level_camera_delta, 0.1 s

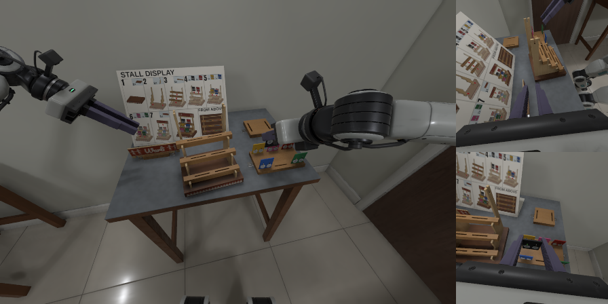R 142 289 373, -17 67 72, 97 0 23, 47. L -297 275 395, 69 70 15, 21 0 -98, 20. Base. Head 1 44. Camera 1246, 0 69 72, 100 0 0

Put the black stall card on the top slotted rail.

R446487501500498500489 L500500500
